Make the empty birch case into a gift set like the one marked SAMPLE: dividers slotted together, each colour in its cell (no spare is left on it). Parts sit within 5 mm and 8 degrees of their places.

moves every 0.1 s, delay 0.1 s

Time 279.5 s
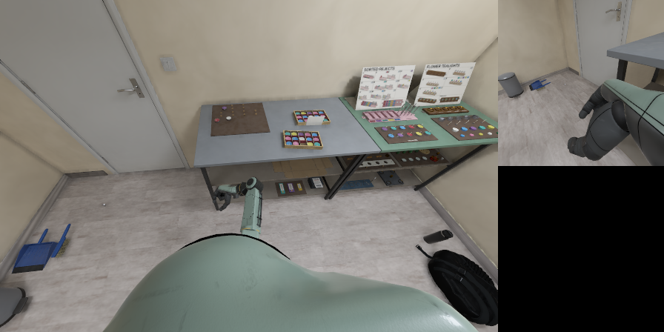C552 R458718353453577456432500573026t519525649i519588650m508553589r487548580e501664275 E480552

R499500500 B500500565
B500500566
B500500567
B500500567
B500500566
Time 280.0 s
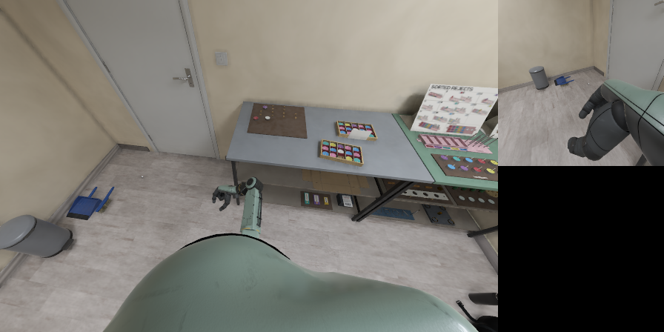C552 R457719353453577456432500573026t519525649i519588650m508553589r487548580e501664275 E480552

B500500564
B500500562
B500500559
B500500555
B500500551
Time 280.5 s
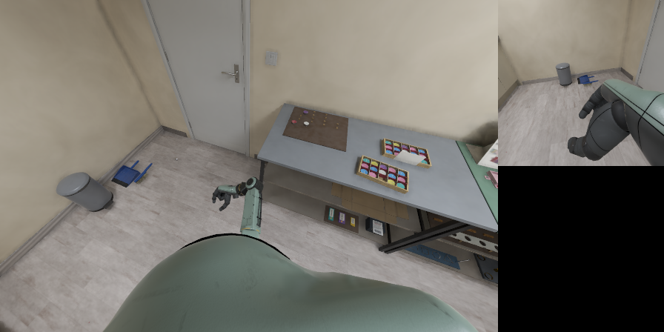C552 R457719353453577456432500573026t519525649i519588650m508553589r487548580e501664275 E480552

B500500546
R501499500 B500500540
B500500534
B500500527
B500500520
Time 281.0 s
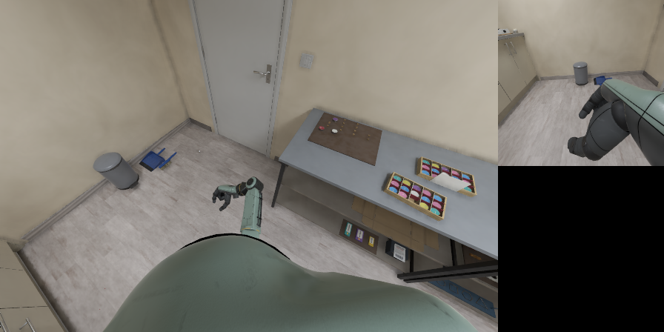C552 R458718353453577456432500573026t519525649i519588650m508553589r487548580e500664275 E480552

B500500514
R501500500
B501500501
B503500500
B507500500
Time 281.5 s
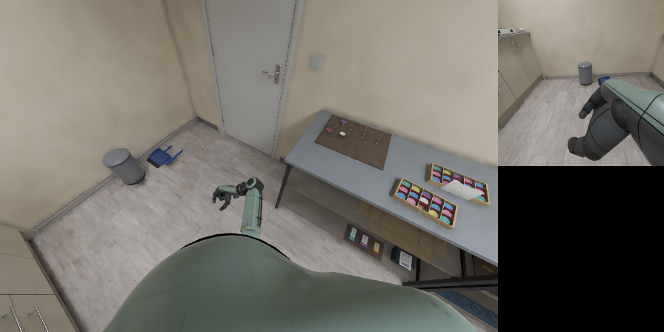C552 R458718353453577456432500573026t519525649i519588650m508553589r487548580e500664274 E480552

B511500499
B514500499
B517500500
B520500500
B523500500
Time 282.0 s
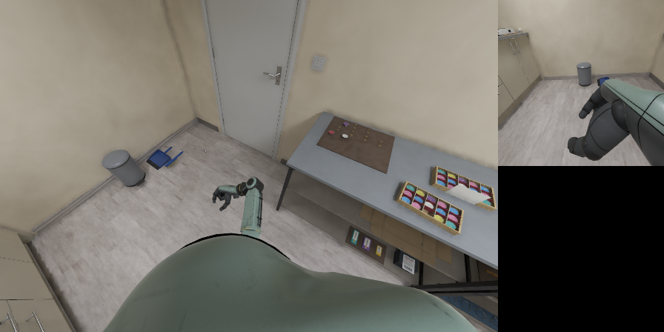C552 R458718353453577456432500573026t519525649i519588650m508553589r487548580e500664274 E480552

B526500500
B530500500
B533500500
B535500500
B538500501
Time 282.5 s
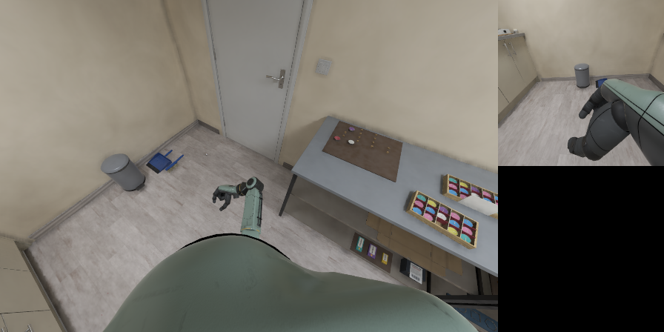C552 R458718353453577456432500573026t519525649i519588650m508553589r487548580e500664273 E480552

B541500501
B544500500
B546500500
B548500500
B551500500
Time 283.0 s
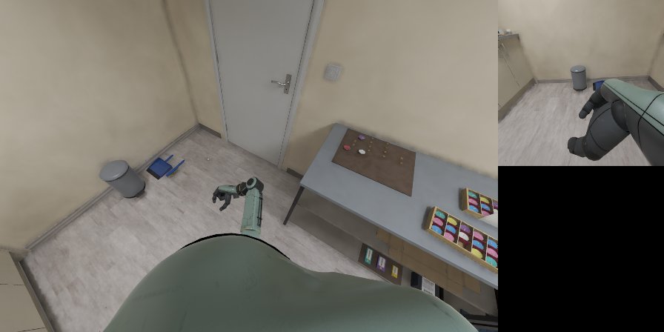C552 R458718353453577456432500573026t519525649i519588650m508553589r487548580e501664272 E480552

B553500501
B555500501
B557500500
B559500500
B560500501
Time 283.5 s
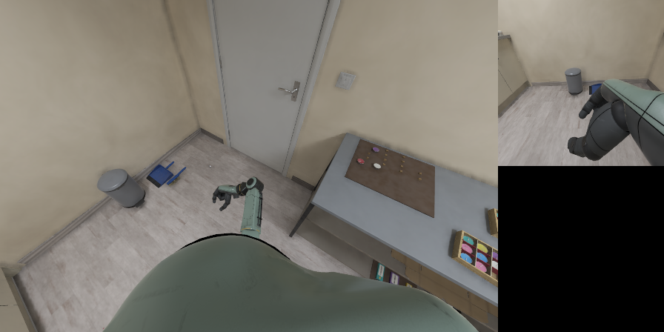C552 R458718353453577456432500573026t519525649i519588650m508553589r487548580e501664271 E480552

B561500501
B563500500
B564500500
B565500501
B565500501
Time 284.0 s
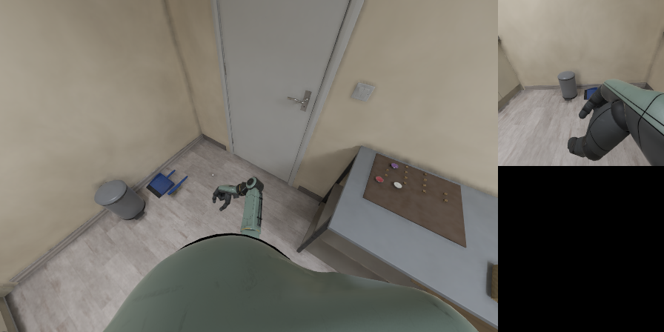C552 R458718353453577456432500573026t519525649i519588650m508553589r487548580e500664274 E480552

B566500500
B567500500
B567500501
B567500501
B568500501
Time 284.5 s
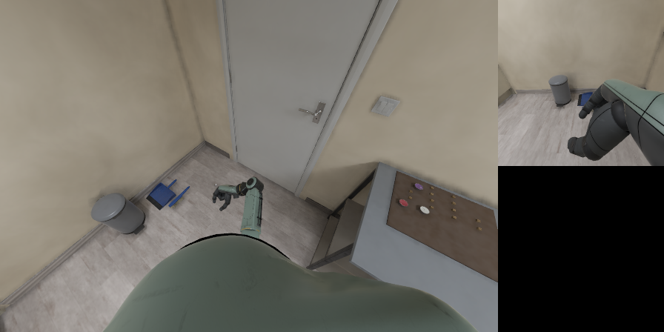C552 R458718353453577456432500573026t519525649i519588650m508553589r487548580e501664271 E480552

B567500500
B566500500
B566500500
B566500501
B565500501
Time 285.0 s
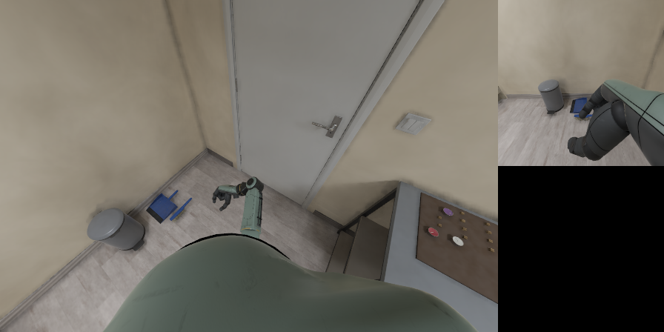C552 R458718353453577456432500573026t519525649i519588650m508553589r487548580e501664271 E480552

B564500501
B562500500
B561500500
B560500500
B558500501
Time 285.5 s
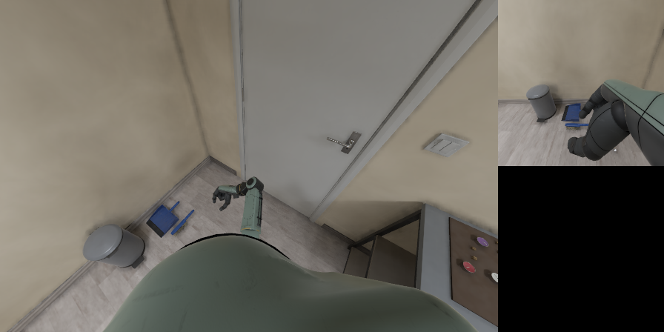C552 R458718353453577456432500573026t519525649i519588650m508553589r487548580e501664271 E480552

B556500501
B554500500
B552500500
B550500500
B548500501
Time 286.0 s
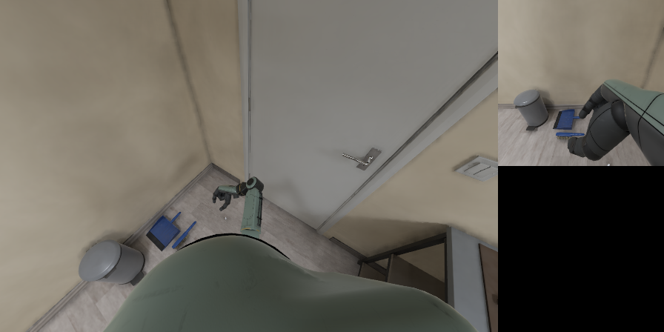C552 R458718353453577456432500573026t519525649i519588650m508553589r487548580e501664272 E480552

B546500501
B543500500
B540500500
B537500500
B535500500
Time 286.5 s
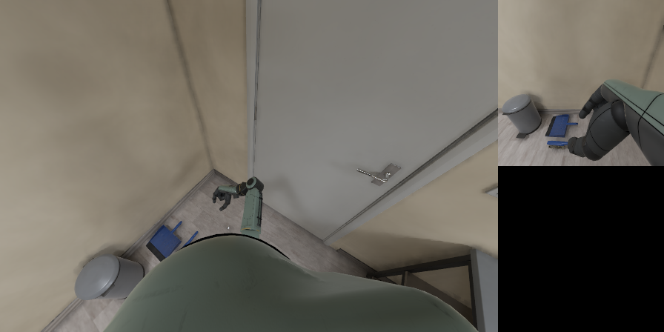C552 R458718353453577456432500573026t519525649i519588650m508553589r487548580e500664272 E480552

B532500500
B529500501
B526500501
B522500500
B519500500
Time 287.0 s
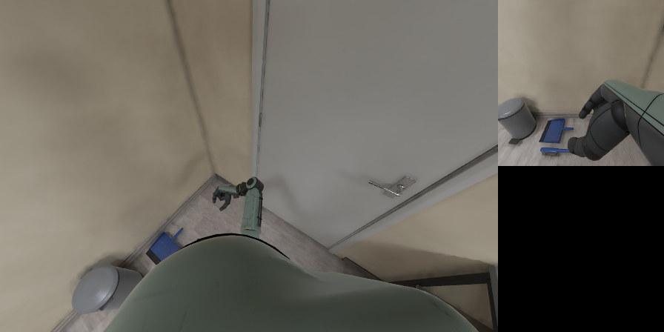C552 R458718353453577456432500573026t519525649i519588650m508553589r487548580e500664273 E480552

B516500500
B513500500
B510500500
B506500500
B503500500
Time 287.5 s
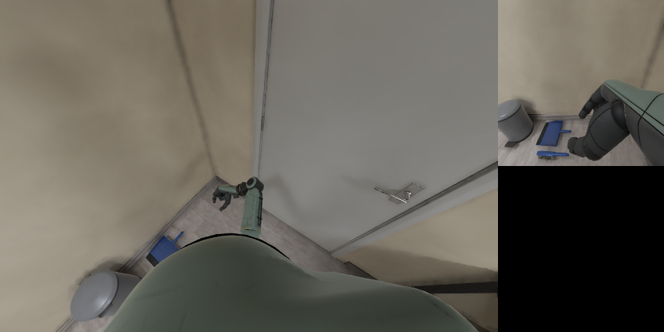C552 R458718353453577456432500573026t519525649i519588650m508553589r487548580e500664274 E480552

hold
hold
hold
hold
R500502500
R500505500e500505500
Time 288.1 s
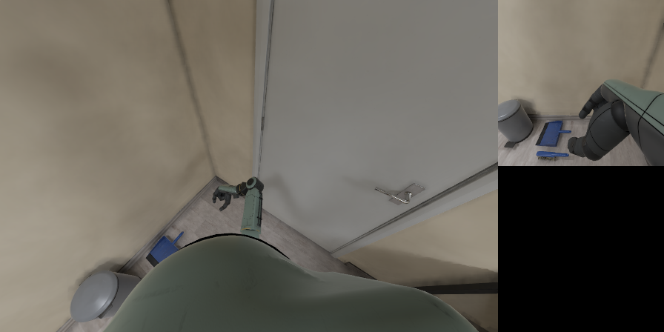C552 R458718353453577456432500573026t519525649i519588650m508553589r487548580e500664274 E480552

R500509500e500510500
R500512500e500513500
R500514500e500515500
R500517500e500518500
R500520500e500520500
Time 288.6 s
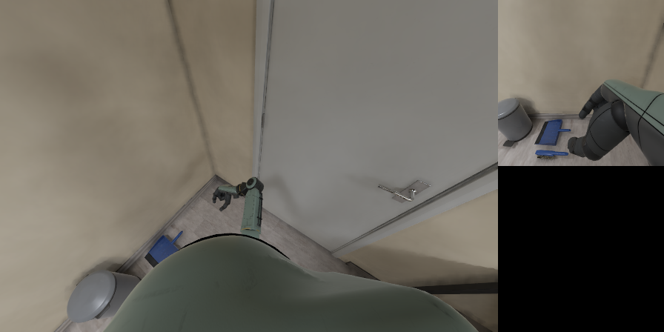C552 R458719353453577456432500573026t519525649i519588650m508553589r487548580e500663275 E480552

R500523500e500520500
R500524500e500520501
R500524500e500520501
R500521500e500520500
R500519500e500520499
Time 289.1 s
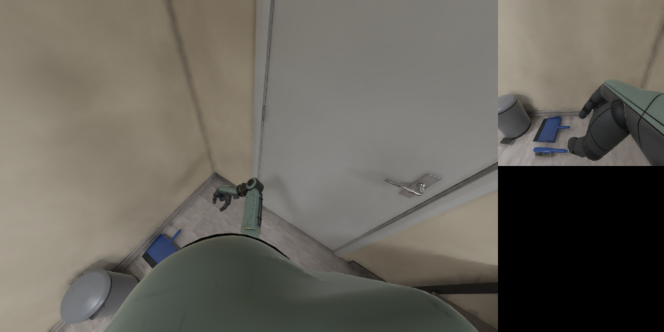C552 R458720353453577456432500573026t519525649i519588650m508553589r487548580e500664275 E480552

R500519500e500520499
R500519500e500520500
R500520500e500520500
R500519500e500520500
R500520500e500520500
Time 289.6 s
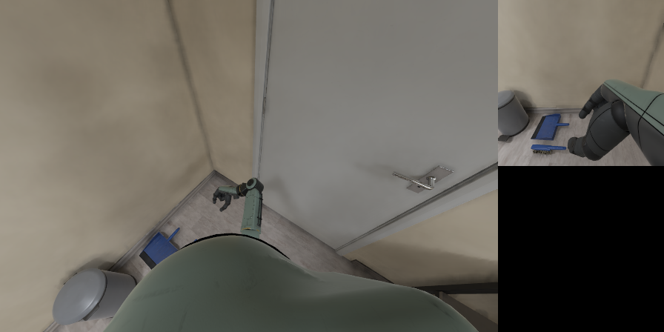C552 R458720353453577456432500573026t519525649i519588650m508553589r487548580e500662275 E480552

R500520500e500520500
R500520500e500520500
R500520500e500520500
R500519500e500520500
R500519500e500520500
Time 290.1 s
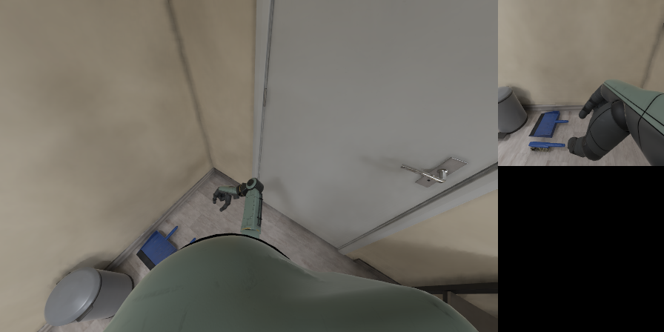C552 R458720353453577456432500573026t519525649i519588650m508553589r487548580e500662275 E480552

R500519500e500520500
R500519500e500520500
R500521500e500520500
R500521500e500520500
R500519500e500520500
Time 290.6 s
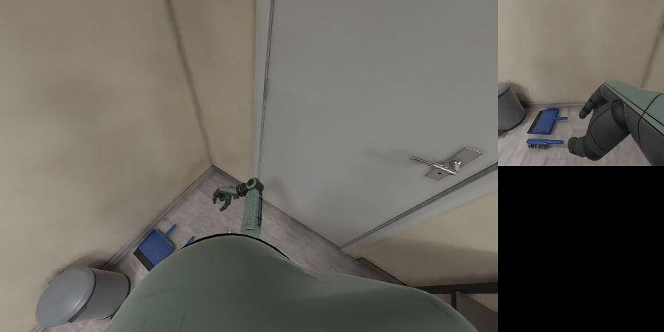C552 R458720353453577456432500573026t519525649i519588650m508553589r487548580e500662275 E480552

R500519500e500520500
R500519500e500520499
R500520500e500520500
R500520500e500520500
R500521500e500520500
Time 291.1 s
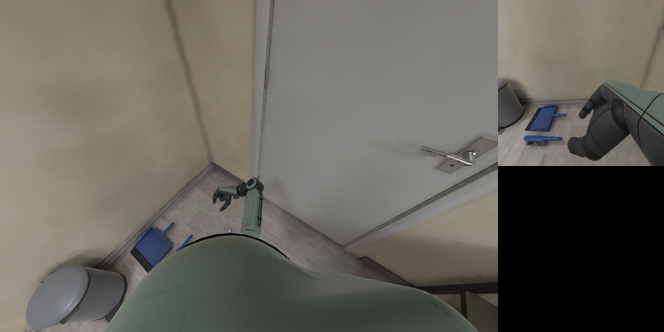C552 R458720353453577456432500573026t519525649i519588650m508553589r487548580e500662275 E480552

R500519500e500520500
R500519500e500520500
R500520500e500520500
R500521500e500520500
R500520500e500520500
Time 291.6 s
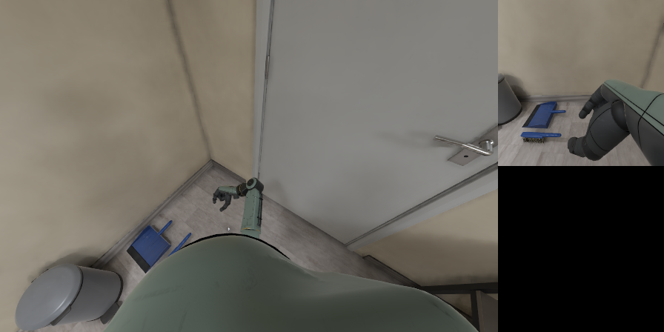C552 R458720353453577456432500573026t519525649i519588650m508553589r487548580e500662275 E480552

R500519500e500520499
R500519500e500520499
R500520500e500520500
R500520500e500520500
R500520500e500520500
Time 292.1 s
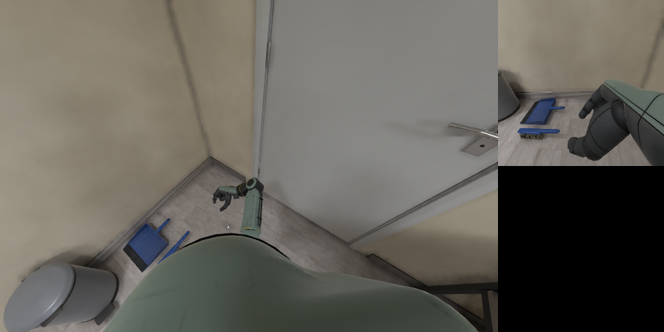C552 R458720353453577456432500573026t519525649i519588650m508553589r487548580e500662275 E480552

R500519500e500520500
R500519500e500520499
R500518500e500520499
R500515499e500520499
R500512500e500517499
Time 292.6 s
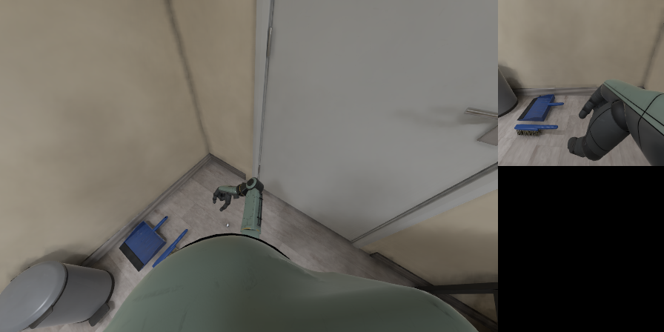C552 R458719353453577456432500573026t519525649i519588650m508553589r487548580e500662275 E480552

R500509500e500511500
R500505500e500506500
hold
R500501500
hold
hold
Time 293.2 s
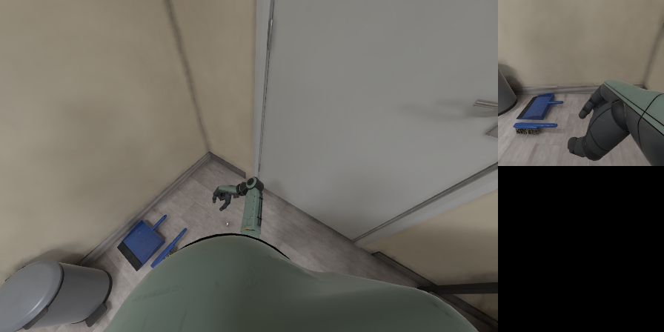C552 R458718353453577456432500573026t519525649i519588650m508553589r487548580e500664274 E480552

hold
R500502500
R500505500e500505500
R500510500e500510500
R500514500e500515500
R500519500e500518500
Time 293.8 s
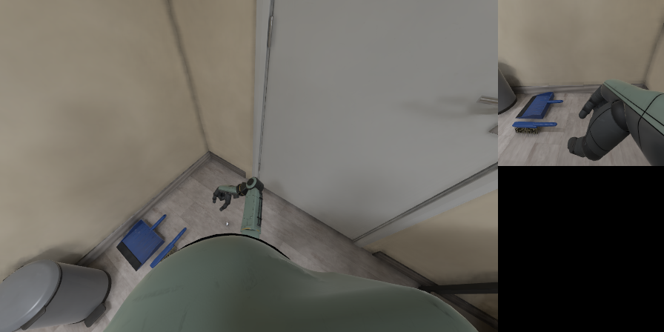C552 R458719353453577456432500573026t519525649i519588650m508553589r487548580e500663275 E480552

R500523500e500520500
R500525500e500520501
R500523500e500520501
R500521500e500520500
R500520500e500520500
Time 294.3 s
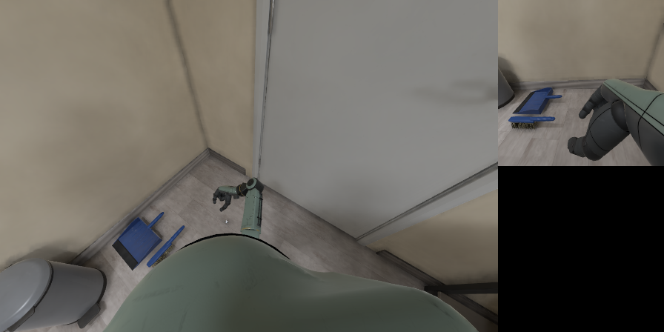C552 R458720353453577456432500573026t519525649i519588650m508553589r487548580e500662275 E480552

R500519500e500520499
R500519500e500520499
R500521500e500520500
R499520500e500520500
R499520500e500520500
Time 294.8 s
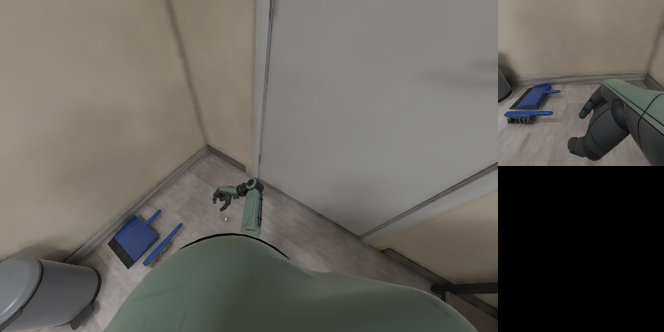C552 R458720353453577456432500573026t519525649i519588650m508553589r487548580e500662275 E480552

R500519500e500520500
R500520500e500520500
R500519500e500520499
R500519500e500520500
R500519500e500520500
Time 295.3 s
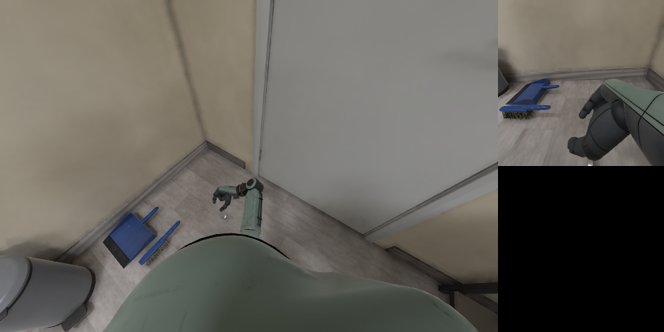C552 R458720353453577456432500573026t519525649i519588650m508553589r487548580e500662275 E480552

R500519500e500520500
R500520500e500520500
R500520500e500520500
R500520500e500520500
R500519500e500520500
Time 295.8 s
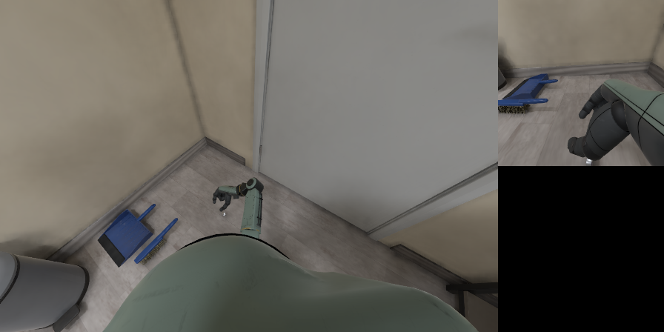C552 R458720353453577456432500573026t519525649i519588650m508553589r487548580e500662275 E480552

R500518500e500520499
R500515500e500520499
R500511500e500517499
R500506500e500509500
hold
